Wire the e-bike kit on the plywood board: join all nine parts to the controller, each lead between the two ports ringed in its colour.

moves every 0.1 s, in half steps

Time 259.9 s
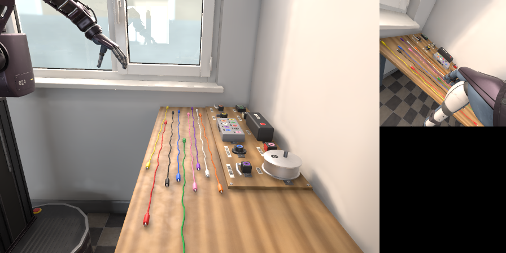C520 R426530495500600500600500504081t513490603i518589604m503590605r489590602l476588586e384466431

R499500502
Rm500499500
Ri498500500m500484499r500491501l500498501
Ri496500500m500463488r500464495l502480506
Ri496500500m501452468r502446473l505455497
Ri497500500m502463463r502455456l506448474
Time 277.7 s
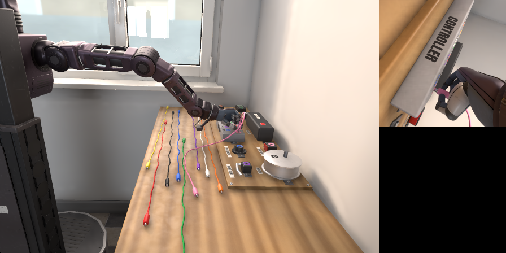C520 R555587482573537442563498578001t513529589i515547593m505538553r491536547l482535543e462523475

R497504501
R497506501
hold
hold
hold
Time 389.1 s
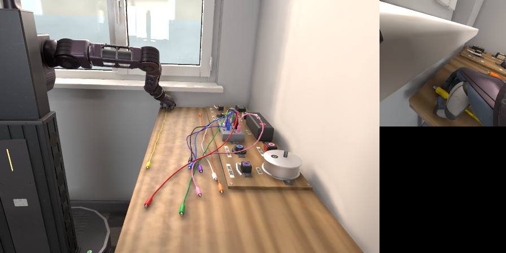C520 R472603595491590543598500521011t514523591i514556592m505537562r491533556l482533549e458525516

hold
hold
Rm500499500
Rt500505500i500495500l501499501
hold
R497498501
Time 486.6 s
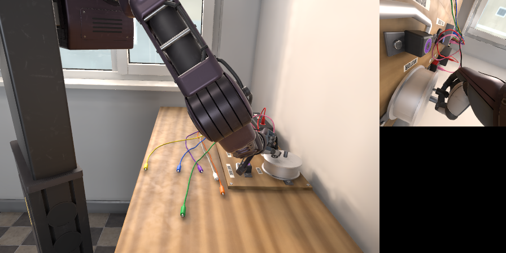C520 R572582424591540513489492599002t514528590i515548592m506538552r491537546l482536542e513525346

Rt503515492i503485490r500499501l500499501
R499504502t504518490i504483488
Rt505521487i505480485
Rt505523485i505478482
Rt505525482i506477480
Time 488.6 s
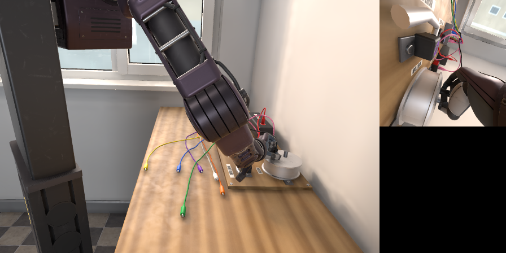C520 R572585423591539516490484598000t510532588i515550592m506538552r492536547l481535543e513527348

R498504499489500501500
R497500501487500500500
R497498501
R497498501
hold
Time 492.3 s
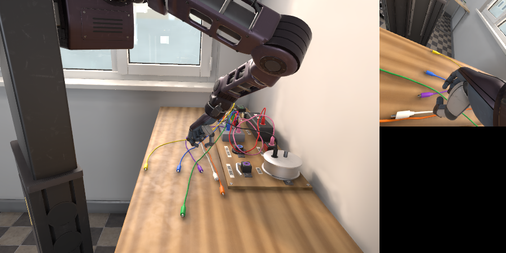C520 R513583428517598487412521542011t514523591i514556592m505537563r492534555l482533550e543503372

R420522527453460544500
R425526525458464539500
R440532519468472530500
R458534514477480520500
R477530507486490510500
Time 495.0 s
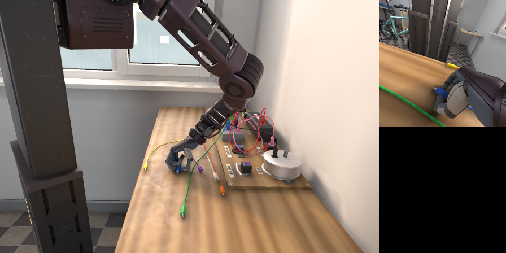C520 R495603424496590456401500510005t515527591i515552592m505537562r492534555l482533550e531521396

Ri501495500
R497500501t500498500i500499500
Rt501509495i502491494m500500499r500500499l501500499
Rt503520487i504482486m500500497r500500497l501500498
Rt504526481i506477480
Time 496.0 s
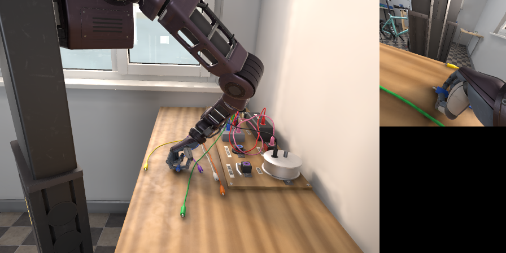C520 R495602424496590456401500510000t515530589i515548591m505537557r492534551l482533546e531521396

R502472501
R504460501503502497500t504525482m500500498r500500498l500500498
R513454506512510489500
R527454515521518479500
R542462521530526470500i506476480m500501498r500501499l500501499
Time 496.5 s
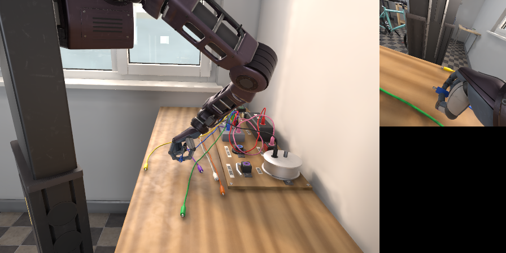C520 R498594426500593463401506516000t514530589i515548591m505537554r492534549l482533544e537514390

R554468527539534462500e533450435
R562472530547538456500
R561476532548540454500
R561478534548540452500r499501499l500501499
R562478536550542453500
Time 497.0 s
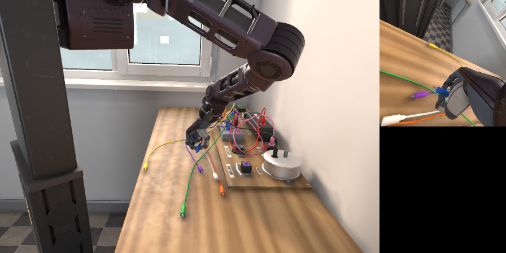C520 R511588433524597491415525547000t514530589i515548591m505538553r492535548l482534543e542505374

R563478534551540451500
R565480535551540451500
R565480535551542451500
R566482537551542451500
R566482537549542450500
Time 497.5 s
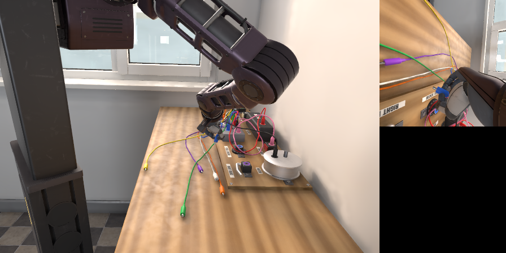C520 R530581443563576516452523585000t514530589i515548591m505538553r491536547l482535542e532515360

R566484537549542450500
R566488537546540454500
R561496538543536457500
R556506536532530466500e450554539
R548518534522522476500
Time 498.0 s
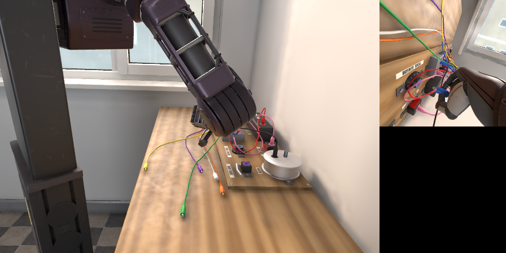C520 R546578452589543515484499599000t514530589i515548591m505538553r491536547l482535542e517531362

R535526528511512487500
R523528520
R512520510
R503512503
R497506501
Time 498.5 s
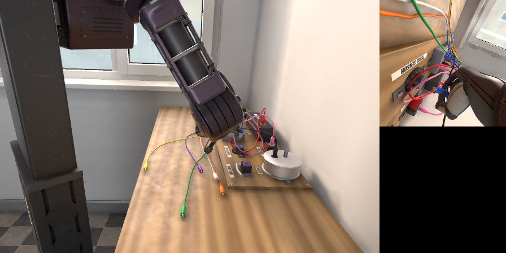C520 R552582456592537512489495599000t514530589i515548591m505538553r491536547l482535542e514534369

R497504501500500500500
hold
hold
hold
hold
R500508500
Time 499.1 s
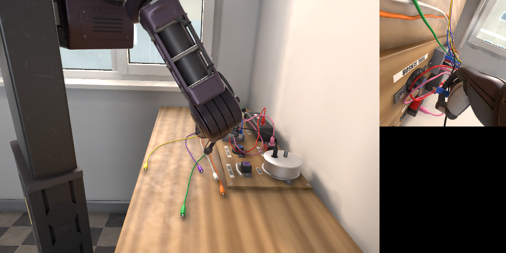C520 R552583456592537512489495599000t514530589i515548591m505538553r491536547l482535542e514535369

R500518500501500498500
R500524500
R500526500
R499522502
R499518502t505526481i506474479r500501500
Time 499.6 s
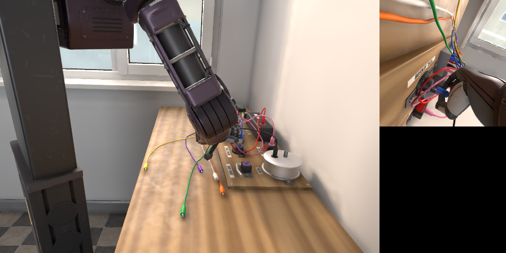C520 R552588456593536512489495599000t514530589i515548591m505538553r491536547l482535542e512536371

hold
R498506499
R498506499
hold
R500506500
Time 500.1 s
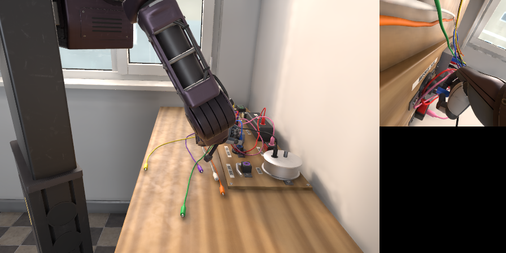C520 R552589456593536512489495599000t513531589i516549591m505538553r491536547l482535542e512537372

hold
hold
hold
R501506498504500501500
R499506497510500503500
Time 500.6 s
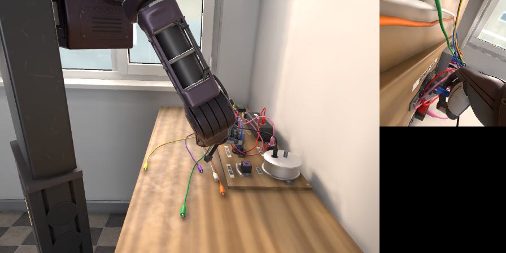C520 R552589456592536512489494599000t512531589i516549591m505538553r491536547l482535542e512537372

R499510496511500505500
R499512496511500505500
R499516496
R499518497504500501500
R499522496
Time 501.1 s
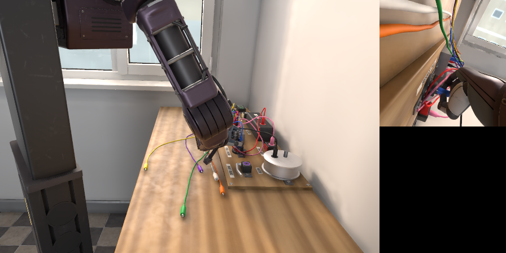C520 R552591456591537515489485598000t510532589i515550591m505538553r491536547l482535542e511537372

R499526496500500500500
R500526494
R500526494
R502520494500500500500i507472477
R502516494498500499500
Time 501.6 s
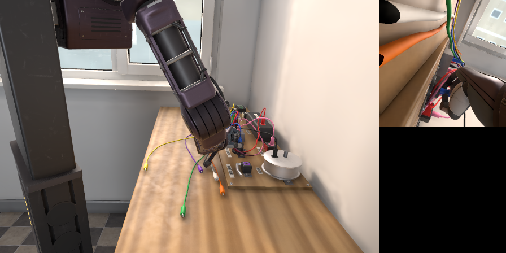C520 R552593456592537516489483598000t508533588i515550591m505538553r491536547l482535542e510538373

R501510496492500498500
R501502498487500494500
R501498498
R501498498
R501500498499500497500
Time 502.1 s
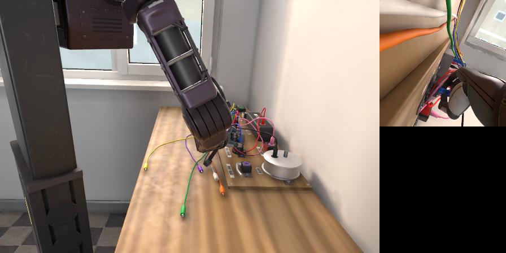C520 R552592456592535514489489599000t510533588i515550591m505538553r491536547l482535542e510538372

R501500498
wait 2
Rt508521485i506474480m500500501l500500501
Rt506510495i503485491m500499504r500500502
Rt504496500i500500498m500499507r500497505l501498504
Rt504491502i499506500m500500506r500498507l501498506
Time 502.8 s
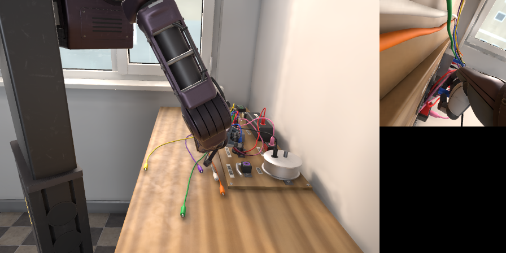C520 R552592456593535514489489599000t511531589i515550592m505537556r491536549l482535544e510538373

Rt504491502i499507500m500500505
Rt502492502i499506500m500500502r500500504
Rt501497501i500502500m500500503
Rm500500503l500500501
Rt499501500m500500504
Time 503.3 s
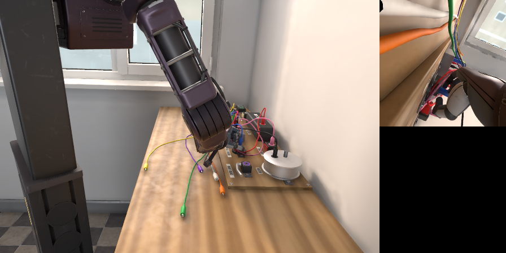C520 R552592456593535514489489599013t515522591i514557591m505537560r491534555l482533549e510538372

Ri500499500
R499500502m500500503
R496498501
R485494500
R474488496m500501501
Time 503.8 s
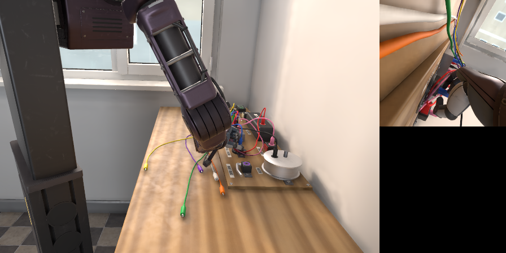C520 R551591455593535514489489599011t514522591i515556591m505536564r491534556l482533550e510538372

R463470491m500500499
R461446486e504488459
R464426482497498501500
R471414480494494505500m500500499
R475424480486484512500
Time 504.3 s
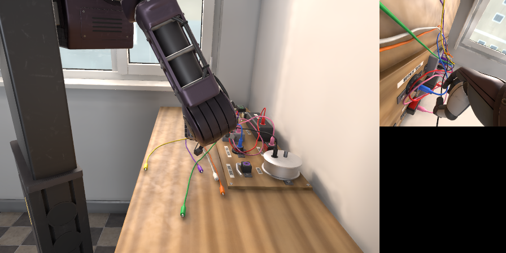C520 R543580452592536515488490599011t514523591i515556591m505536563r491534556l482533550e511534362

R477446480476474522500
R477474480466462529500
R476496482458454535500
R476510482455450538500
R476516482452448539500
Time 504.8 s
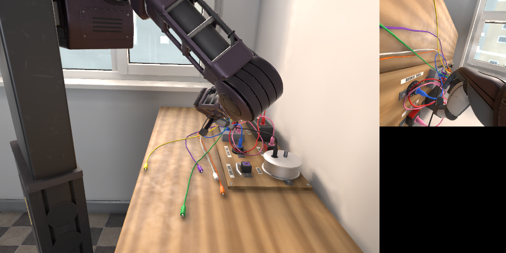C520 R536573447573562527457512590011t514523591i515556591m505536563r491534556l482533550e528517355

R475516480450448539500
R472516481448450538500e584396568
R472518483447450536500e574400590
R472518483446452533500e560410609
R474520483444456531500e537444604
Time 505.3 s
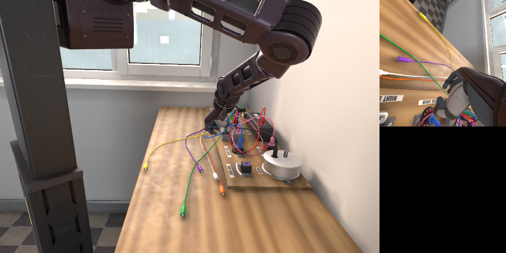C520 R528578442540590518420524555011t514523591i515556591m505536563r491534556l482533550e545495370

R467520484442456532500e517478600
R461522484441454534500
R457522484441454534500
R456526486442458532500
R456528486442460530500
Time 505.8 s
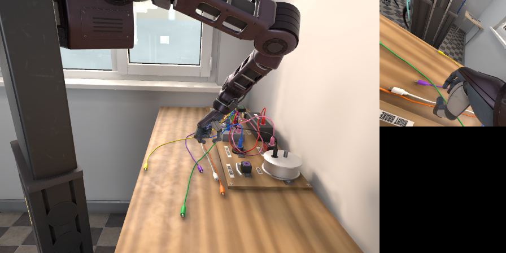C520 R518584436514597482402516510011t514523591i515556591m505536562r491534556l482533550e545496394

R460532487450466526500e457548604
R468536490462476520500
R478536495475484513500
R489530496
R494520498
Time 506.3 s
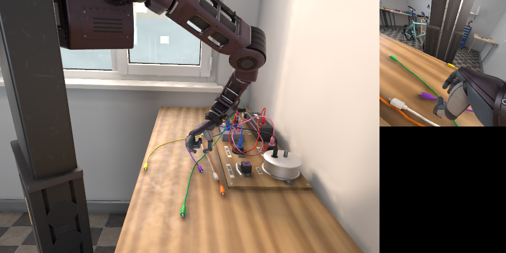C520 R512592433505590457401500489011t514523591i515556591m505536562r491534556l482533550e536507411

R498510499
R498506499
hold
R497500501
hold
hold
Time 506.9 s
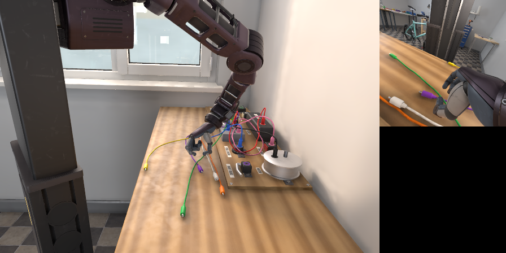C520 R512594433505590457401500489011t514523591i515556591m505536562r491534556l482533550e535508411

R499506491498496499500
R500516481498490499500
R501528469500484500500
R503534463500482500500
R502534467500486500500
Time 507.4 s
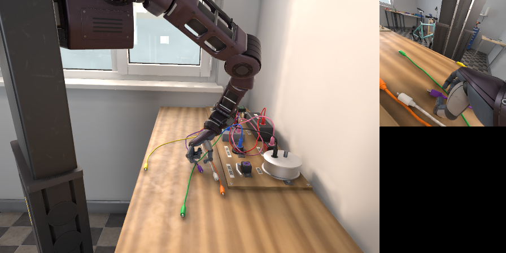C520 R513599427509590457402500479011t514523591i515556591m505536562r491534556l482533550e534511410

R500530479500490500500
R499520489
R499512496
hold
R498504499
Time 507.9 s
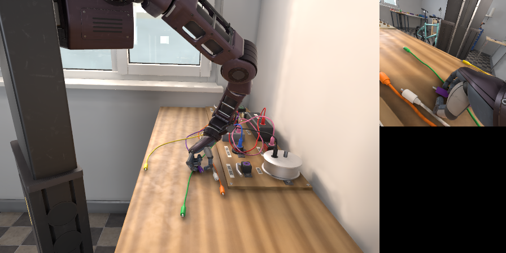C520 R513603425510590457403500476011t514523591i515556591m505536562r491534556l482533550e532514410

hold
hold
hold
hold
R498500499t500505500i500495501
R498498499
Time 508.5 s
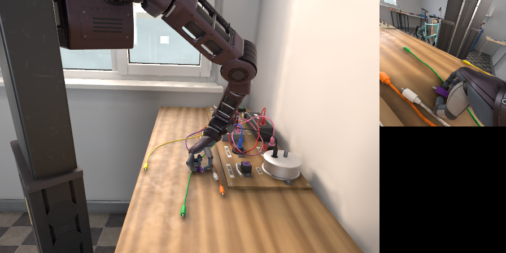C520 R513603424510590458403500476010t514523591i514555592m505536562r491534556l482533550e532514410

hold
Ri501494500
Rt500501500i501494499
Rt500496500i501496499
Rt501509495i502489493m500500499r500500499
